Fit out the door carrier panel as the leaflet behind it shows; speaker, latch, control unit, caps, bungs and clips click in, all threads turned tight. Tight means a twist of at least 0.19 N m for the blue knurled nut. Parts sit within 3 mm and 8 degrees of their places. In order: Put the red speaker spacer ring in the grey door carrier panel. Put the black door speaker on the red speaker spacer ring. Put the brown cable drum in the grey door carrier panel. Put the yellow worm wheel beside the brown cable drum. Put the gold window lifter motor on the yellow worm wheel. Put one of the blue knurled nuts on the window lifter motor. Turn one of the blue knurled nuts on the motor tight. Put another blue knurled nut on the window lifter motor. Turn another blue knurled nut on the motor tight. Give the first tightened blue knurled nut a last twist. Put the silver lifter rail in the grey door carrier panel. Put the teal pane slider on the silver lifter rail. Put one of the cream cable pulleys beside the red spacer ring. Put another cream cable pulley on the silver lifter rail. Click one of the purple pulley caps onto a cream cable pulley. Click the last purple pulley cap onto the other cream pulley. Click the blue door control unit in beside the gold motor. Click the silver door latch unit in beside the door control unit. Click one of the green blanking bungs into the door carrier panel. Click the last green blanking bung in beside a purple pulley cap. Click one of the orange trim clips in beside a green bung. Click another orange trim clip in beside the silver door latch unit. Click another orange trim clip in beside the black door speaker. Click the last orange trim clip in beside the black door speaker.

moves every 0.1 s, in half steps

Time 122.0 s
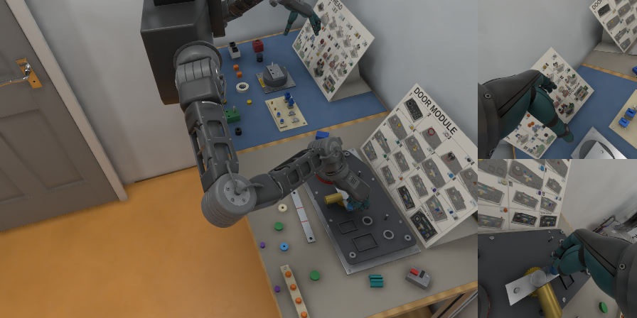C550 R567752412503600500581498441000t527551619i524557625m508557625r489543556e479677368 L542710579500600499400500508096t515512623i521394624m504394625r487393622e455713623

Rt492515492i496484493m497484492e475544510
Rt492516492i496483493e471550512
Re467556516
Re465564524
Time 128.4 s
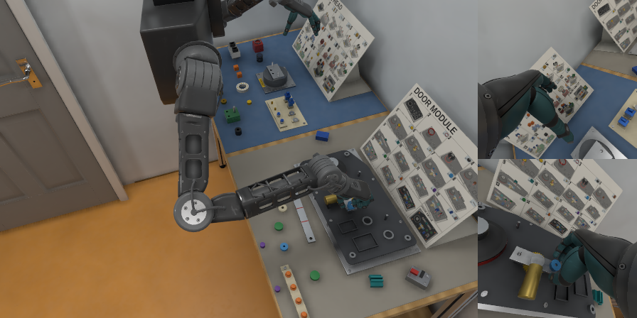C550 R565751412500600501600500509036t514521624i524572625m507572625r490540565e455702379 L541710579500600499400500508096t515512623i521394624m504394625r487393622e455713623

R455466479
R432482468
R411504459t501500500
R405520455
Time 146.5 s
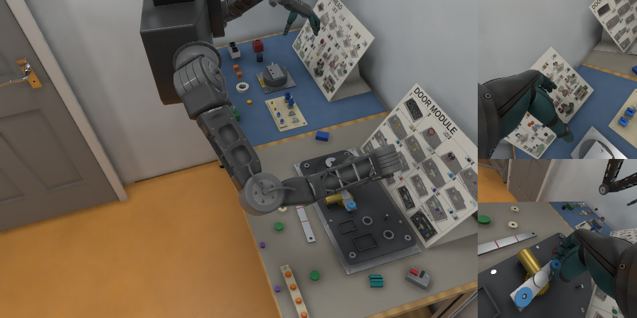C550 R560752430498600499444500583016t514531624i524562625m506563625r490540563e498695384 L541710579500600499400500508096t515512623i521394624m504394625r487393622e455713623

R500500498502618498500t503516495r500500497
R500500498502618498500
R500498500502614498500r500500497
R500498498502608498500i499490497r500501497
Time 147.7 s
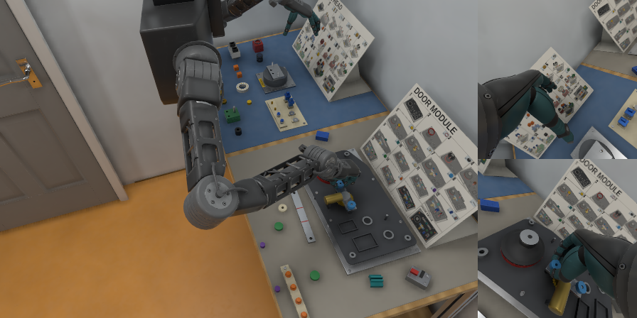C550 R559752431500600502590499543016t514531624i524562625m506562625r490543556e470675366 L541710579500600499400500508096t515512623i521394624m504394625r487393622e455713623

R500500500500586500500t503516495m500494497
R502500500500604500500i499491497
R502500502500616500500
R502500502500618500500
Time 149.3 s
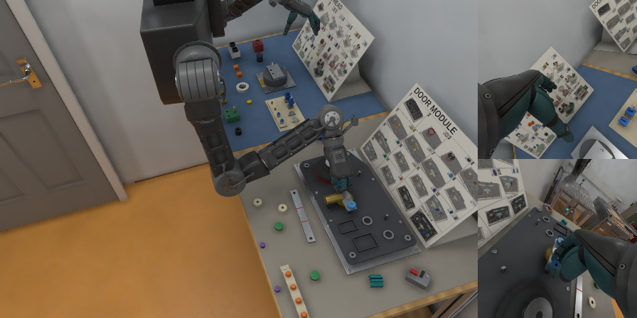C550 R560751431502600500516499401016t514530624i524561625m506562625r490543556e472733428 L541710579500600499400500508096t515512623i521394624m504394625r487393622e455713623

R500500500498550502500t499499500i500501500m500501500e519510645
R498502502500538502500t500498500i501504500m500504500e516502607
Rt500495500i501505500m500505500
hold
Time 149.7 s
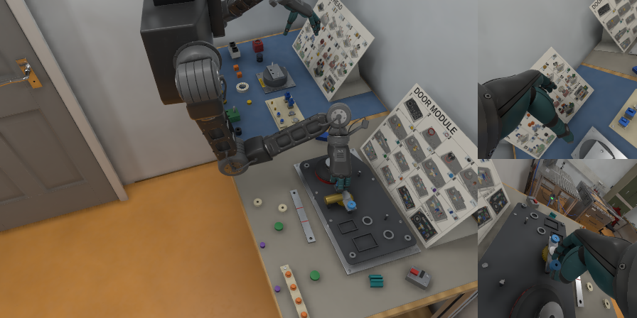C550 R560751431501600499495499400023t513526624i524565625m506564624r490543556e475734448 L541710579500600499400500508096t515512623i521394624m504394625r487393622e455713623

Rt500497500m500504500
R500502500500498500500m499505501
R502500500500478500500
R500498498500452500500m500505501
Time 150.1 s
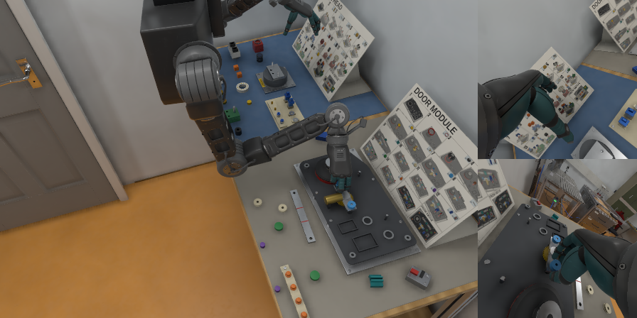C550 R560751432501600499505499400027t513525624i525567625m505566624r490543556e474735447 L541710579500600499400500508096t515512623i521394624m504394625r487393622e455713623

R498498496500420500500m500505501
R498500496502398500500e421500408
R498500498502384500500m500503501
R500496500502382500500t501500500i499502500m501499500r500498504
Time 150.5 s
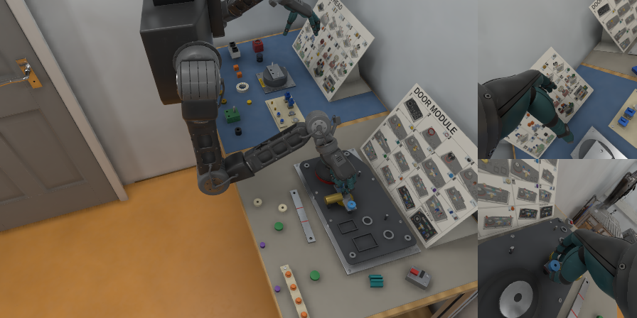C550 R560751431501600500568499427029t513525624i525567625m505570625r490543556e461735431 L541710579500600499400500508096t515512623i521394624m504394625r487393622e455713623

R500496502502380500500r500497506e438462371
R500496500502380498500t502500500r500497507
R498496498502382498500m500499500r500499506
R498496500502382500500r500500504
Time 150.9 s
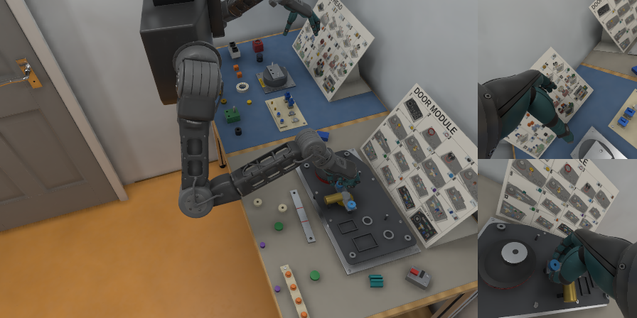C550 R560751431501600500600499500029t515525624i524569625m506569625r490540564e451725405 L541710579500600499400500508096t515512623i521394624m504394625r487393622e455713623

R500498502502382500500
R502498500502382500500r500500501e542414393
R502498498502382500500r500500501e561426420
R502498500502382500500
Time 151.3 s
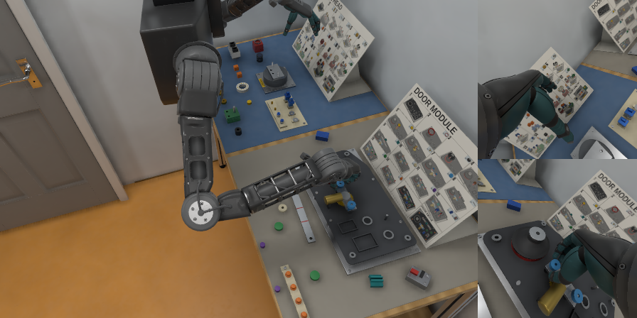C550 R559751431500600500568500573029t515525624i524569625m506568625r490540566e459709384 L541710579500600499400500508096t515512623i521394624m504394625r487393622e455713623

R502498500504382500500e591462475
R502498500502382502500
R502496502502382502500
R502498500502382502500
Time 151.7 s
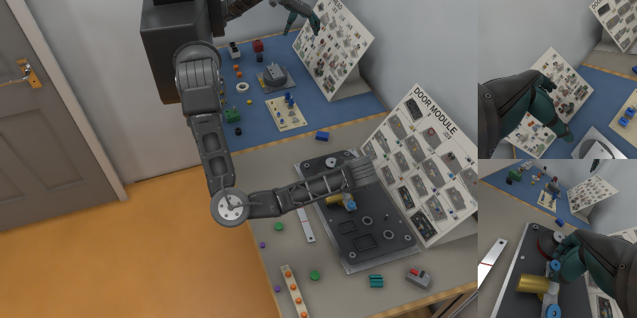C550 R560751430499600500493500600029t515525624i524569625m506568625r490540566e478703381 L541710579500600499400500508096t515512623i521394624m504394625r487393622e455713623

R502498500502382502500
R500500504500380502500t500504500i500496500m500496500
R502500506500380500500e596476532
R502500504500384500500i500495500e587458521
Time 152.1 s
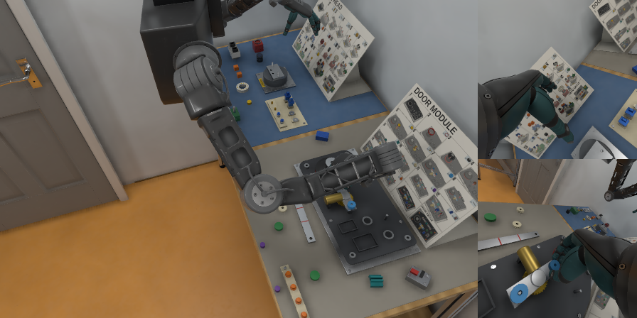C550 R560751431499600500422499563022t516528624i524565625m506565625r490540566e498701388 L541710579500600499400500508096t515512623i521394624m504394625r487393622e455713623

R502500496498402500500t500504500i500495500m500496500
R500502498498426502500i500498500e543478518
R498504502500478502500t499503500i500499499m500501500
R500500498500530500500t499499500i500498499m500501500
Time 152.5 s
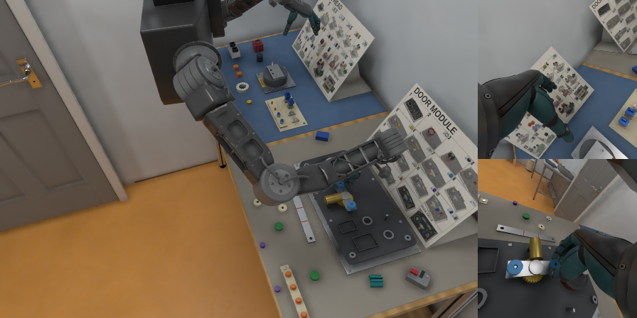C550 R560751431499600500405499531019t515531624i524565625m506564625r490540566e507696391 L541710579500600499400500508096t515512623i521394624m504394625r487393622e455713623

R498502496500576500500t500505499i499494499m500498500r500500499
R498500498500602500500t501511496i499492498m500494498r500500497
R500500498500616500500t502516495i498491498m500491497e429484444
R500500498500618500500m500493497r500500497
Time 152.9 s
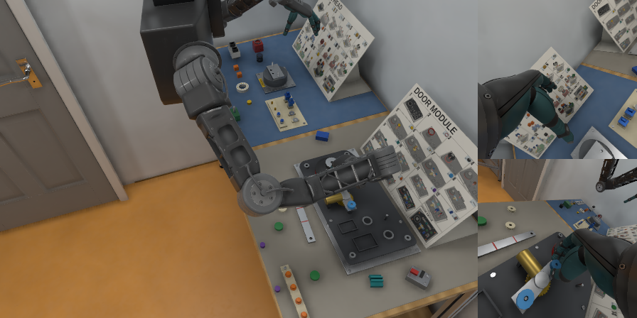C550 R560752430498600499448499585016t514532624i524563625m506563625r490540563e497695383 L541710579500600499400500508096t515512623i521394624m504394625r487393622e455713623

R500500498502618498500i498491497m500493497r500500497
R500500500502616498500
R500498500502612498500r500500497
R502498498500608498500r500501497
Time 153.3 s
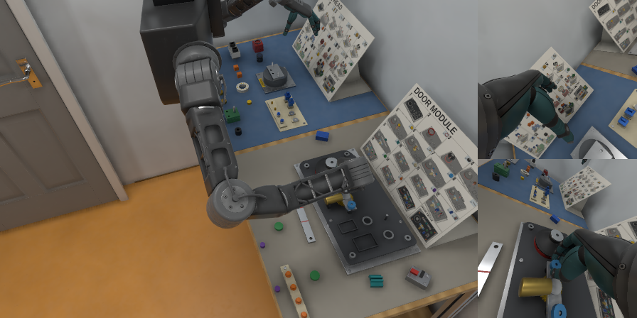C550 R559752431498600501524500597016t514532624i524563625m506563625r490540560e480685371 L541710579500600499400500508096t515512623i521394624m504394625r487393622e455713623

R502498498500594498500
R502498500502576498500
R500498500502564498500r500501498
R500498500502560498500
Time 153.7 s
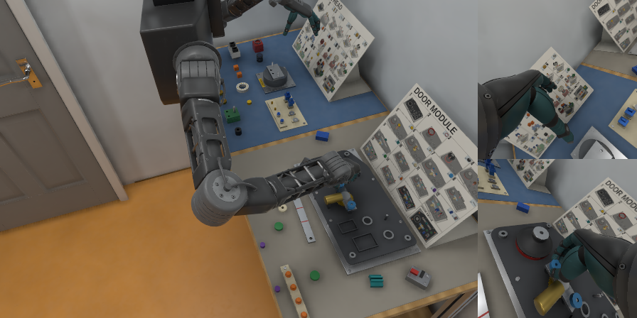C550 R559752430499600501570500571016t515532624i524563625m507562625r490541557e475670365 L541710579500600499400500508096t515512623i521394624m504394625r487393622e455713623

R500500502500560498500e484492495
R500498504500562498500r500501499e464546504
R500500502502564498500e449582513
R500500500502570500500
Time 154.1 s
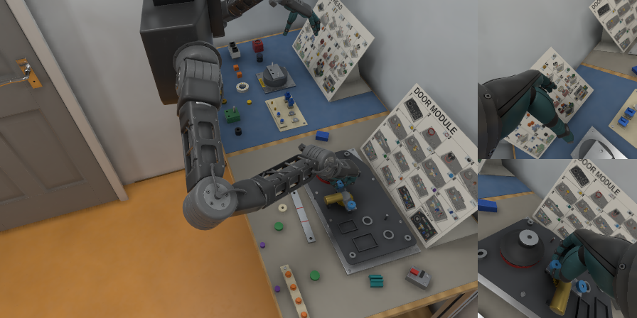C550 R559752431501600502594499535016t514532624i524562625m506562624r490543556e470676366 L541710579500600499400500508096t515512623i521394624m504394625r487393622e455713623

R500500500500588500500
R502500500498606500500
R502498500500616498500
R502498500500618500500
